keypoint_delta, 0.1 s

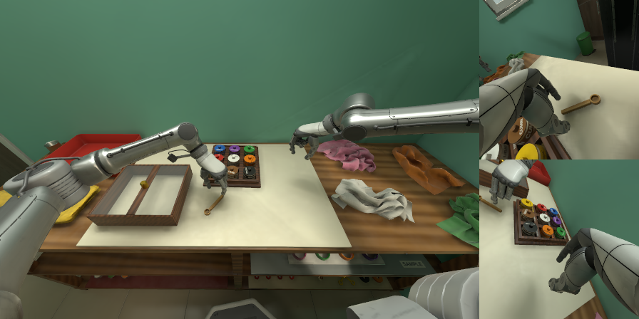R 234 401 482, 0 100 0, -76 0 65, 24, tips 14 21 134, 17 75 136, 6 47 80, -11 44 71. L -92 499 385, 1 100 -10, -89 5 44, 33, tips 13 -16 134, 16 -83 136, 7 -47 78, -11 -43 70. Base. Camera 566, 0 67 74, 100 0 0

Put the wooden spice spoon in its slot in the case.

R454515484491500508502499497t501508500i499498500m500500500r500500499 L474484501504499493502500512t500498500i500499500m500500503r500500501 B500500500
